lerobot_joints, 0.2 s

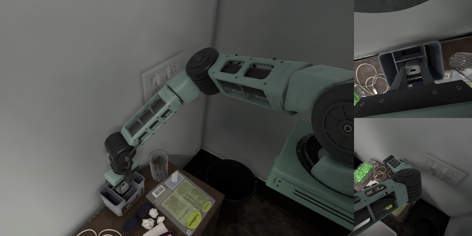R joints 27 102 55 87 68 -53 -108, 736 -22 577, 14 0 -99, 1 -100 0, 35. Torso joints 675. Camera 303 243 1287, 46 -62 -63, -80 -60 1
{"j1.pos": 27.1, "j2.pos": 101.7, "j3.pos": 55.4, "j4.pos": 86.9, "j5.pos": 68.4, "j6.pos": -52.8, "j7.pos": -107.6, "grip.pos": 32, "t1.pos": 675.3}

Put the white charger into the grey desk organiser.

{"j1.pos": 26.3, "j2.pos": 103.5, "j3.pos": 54.3, "j4.pos": 84.7, "j5.pos": 67.4, "j6.pos": -51.3, "j7.pos": -107.6, "grip.pos": 23, "t1.pos": 675.5}
